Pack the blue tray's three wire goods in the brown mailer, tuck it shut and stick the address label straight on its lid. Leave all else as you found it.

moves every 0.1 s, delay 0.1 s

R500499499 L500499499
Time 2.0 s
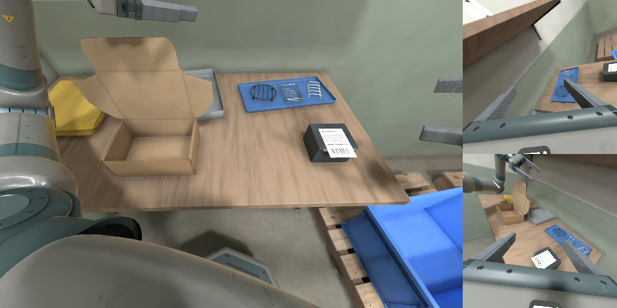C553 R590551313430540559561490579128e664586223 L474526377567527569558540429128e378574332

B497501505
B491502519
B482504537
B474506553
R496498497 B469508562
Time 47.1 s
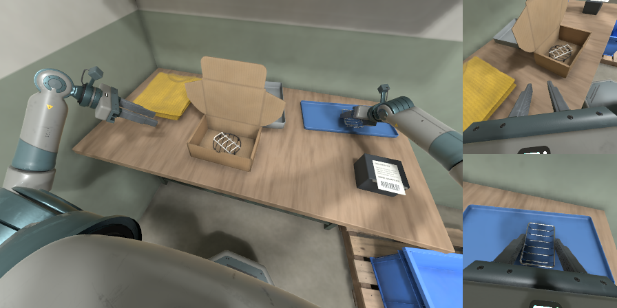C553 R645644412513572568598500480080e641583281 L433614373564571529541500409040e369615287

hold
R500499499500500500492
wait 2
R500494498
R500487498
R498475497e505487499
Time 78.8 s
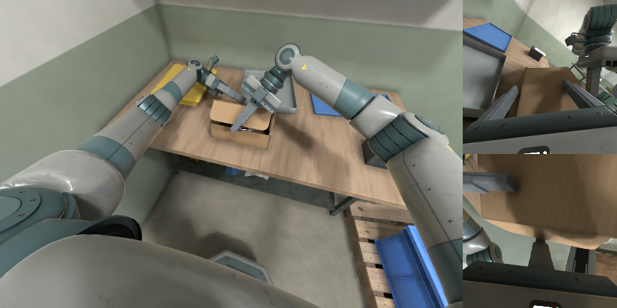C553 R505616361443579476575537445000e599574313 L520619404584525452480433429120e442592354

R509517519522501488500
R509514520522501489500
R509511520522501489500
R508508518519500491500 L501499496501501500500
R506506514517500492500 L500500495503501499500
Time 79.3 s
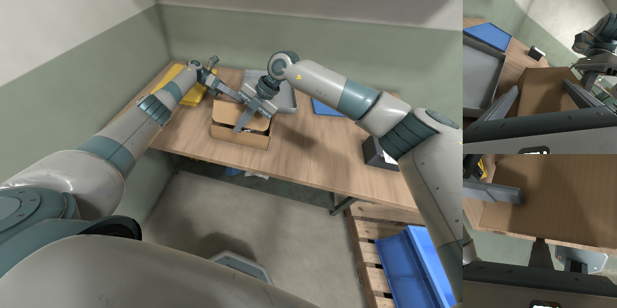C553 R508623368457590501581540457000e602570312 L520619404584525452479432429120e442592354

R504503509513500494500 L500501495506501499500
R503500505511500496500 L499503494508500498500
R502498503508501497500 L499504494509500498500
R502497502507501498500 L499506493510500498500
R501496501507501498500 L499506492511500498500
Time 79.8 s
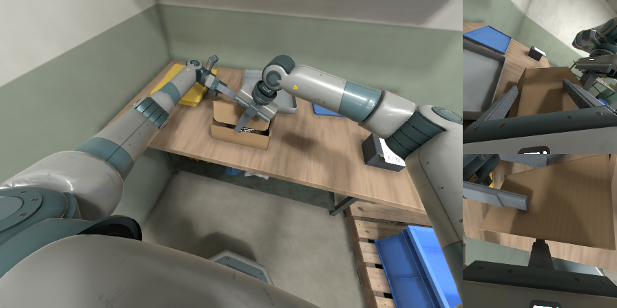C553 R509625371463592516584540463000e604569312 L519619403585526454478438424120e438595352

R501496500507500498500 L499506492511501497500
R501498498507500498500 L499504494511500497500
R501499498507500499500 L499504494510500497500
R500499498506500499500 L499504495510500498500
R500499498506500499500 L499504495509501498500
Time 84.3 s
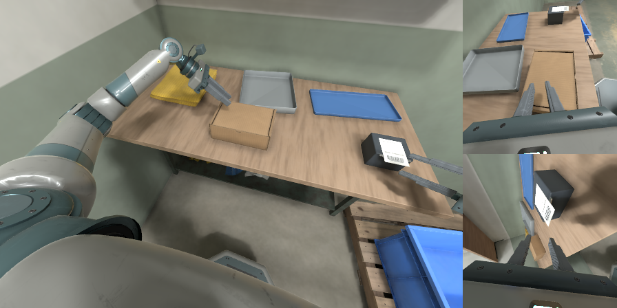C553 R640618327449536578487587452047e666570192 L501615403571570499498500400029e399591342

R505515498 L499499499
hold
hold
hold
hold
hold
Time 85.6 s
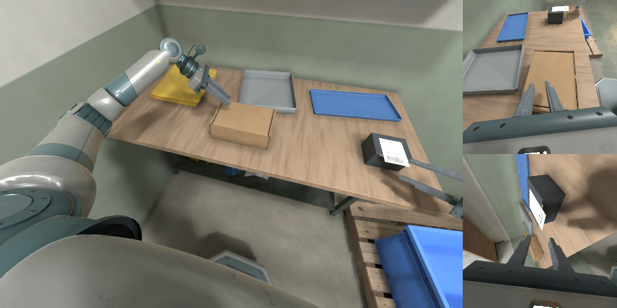C553 R641622326449535579486587452047e666572193 L501615403571570499498500400029e399591342

hold
R501501503
R502504507
R503508513
R504510517
R505509520
R505506521
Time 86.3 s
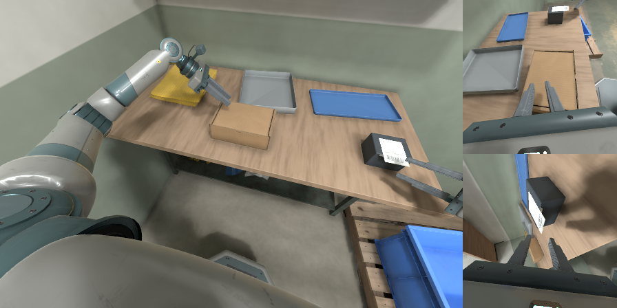C553 R643624331449535579486587452047e665578197 L501615403571570499498500400029e399591342

R505503520
R505500518
R504499514
R503499510
hold
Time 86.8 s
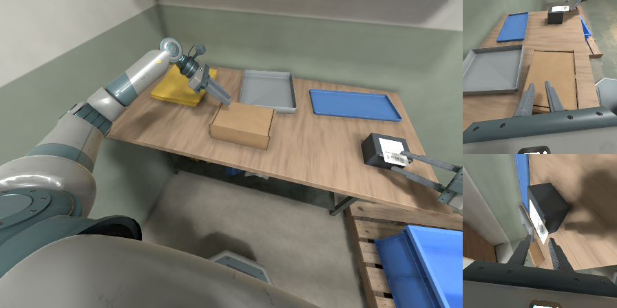C553 R645626339449535579486587452047e665583204 L501615403571570499498500400029e399591342

hold
hold
hold
R499498500500500500460
R499498500500500500460
R499498500500500500460
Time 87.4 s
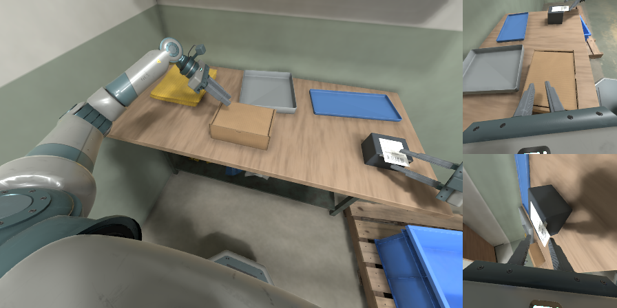C553 R645626340449535579486587452024e665583205 L501615403571570499498500400029e399591342

R499499499
hold
hold
hold
hold
R500496500
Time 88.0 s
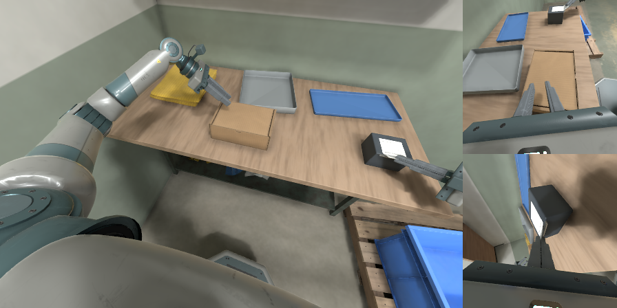C553 R645626340449535579486587452000e665583205 L501615403571570499498500400029e399591342

R500492500
R501485502
R501480504
R502476505
R501474505
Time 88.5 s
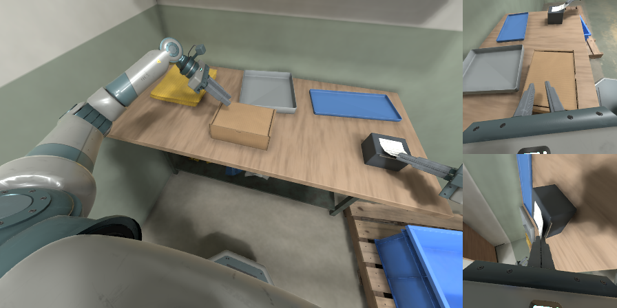C553 R646621341449535579486587452000e666581205 L501615403571570499498500400029e399591342

R501471505
R500469504
R497467503
R492466503
R480471506
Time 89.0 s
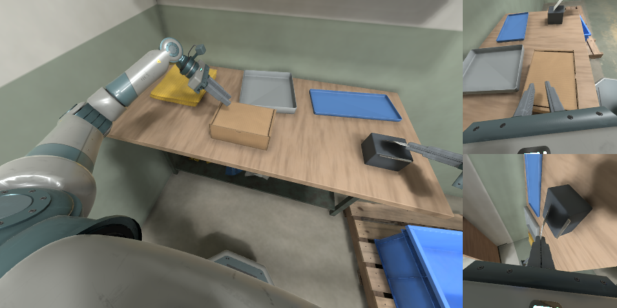C553 R645608343449535579486587452000e667576206 L501615403571570499498500400029e399591342

R467479510
R452488515
R441493519
R435496520
R433497521
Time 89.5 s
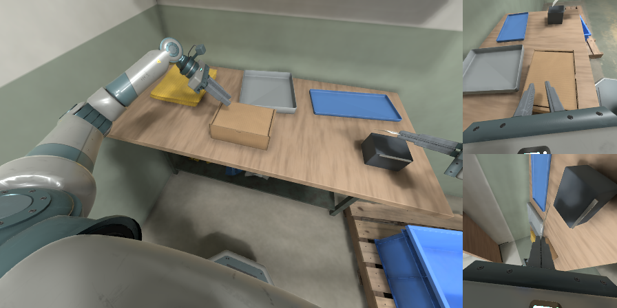C553 R629603348449535579486586452000e667575211 L501615403571570499498500400029e399591342

R433498520
R433498521
R434498520
R434498520
R434498520
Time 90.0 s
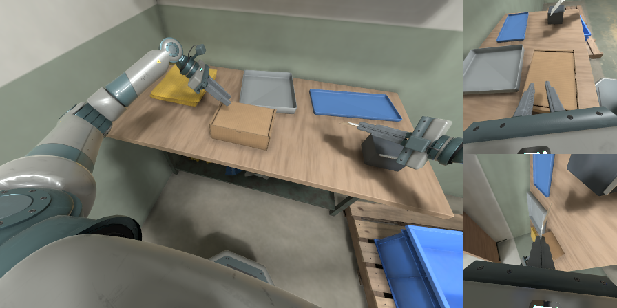C553 R602603357449535579486587452000e667576226 L501615403571570499498500400029e399590342

R434498521
R434498521500500500500e479534552
R433499522e474538554
R433498521e470536555
R434498521e465536556
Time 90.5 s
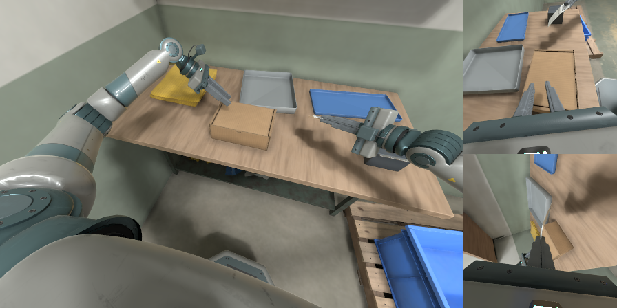C553 R574603366449535578486586452000e658589247 L501615403571570499498500400029e399591342

R435498521e462533555
R435498520e458531554
R434499520e455528553
R434498520e452524552
R434498521e450521550
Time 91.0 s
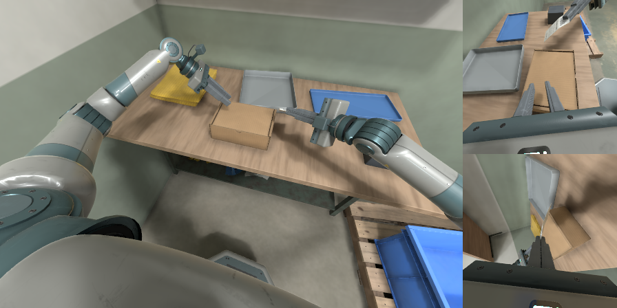C553 R547602375449535578486586452000e641602269 L501615403571570499498500400029e399590341

R434498521e446518549 L500499499
R435499520e441523543
R439499518e439526536
R450499514
R464498510
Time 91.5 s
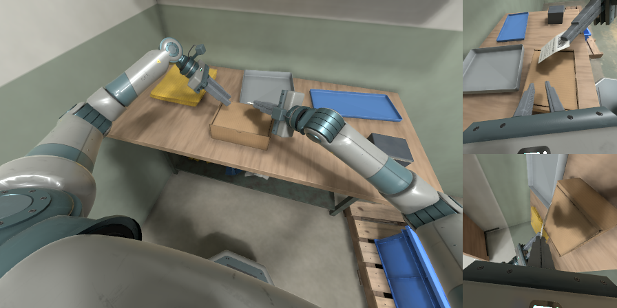C553 R518602384449536578486586452000e617610286 L501615403571570499498500400029e400590341

R480499505
R491499502
hold
hold
hold
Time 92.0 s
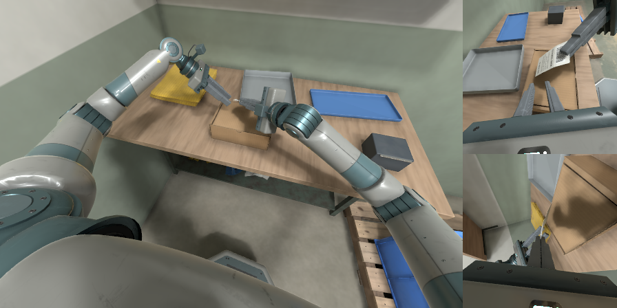C553 R513602385449535578486587452000e612612289 L501615403571570499498500400029e400590341

hold
hold
R501498498
R502499498
hold
R502499498
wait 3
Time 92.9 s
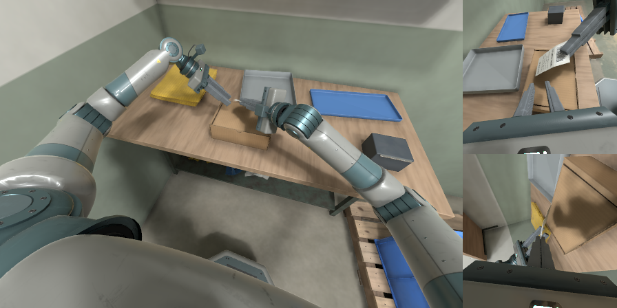C553 R513602385449535578486586452000e612612289 L501615403571570499498500400029e400590341

R501502500
R501505501
R502511502
R502515503
R502519503e500507494
R501520501
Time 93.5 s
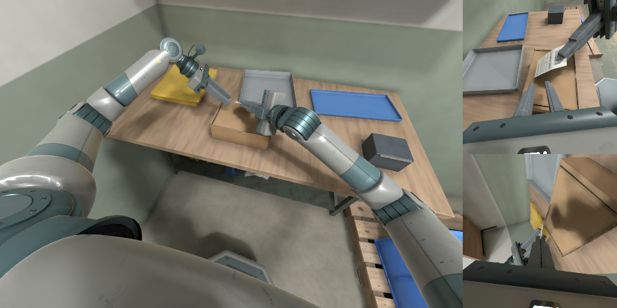C553 R514607387449535578486586452000e612615287 L501615403571570499498500400029e400590341

R500520498 L504499498
R499519494 L508501497
R498519492 L516503494
R498519490 L522505493
R498519491 L528507491
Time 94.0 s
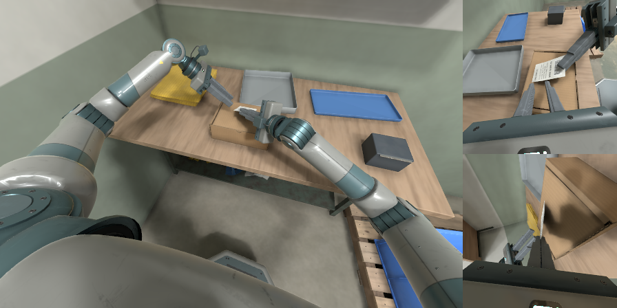C553 R513616385449535578486587452000e611620283 L505617402571570499498500400029e402591342

R499519491e491520485 L530508491
R499516493e491518486 L530509491
R499512495e493514489 L527510492
R500507497e497507495 L520511493
L513513495
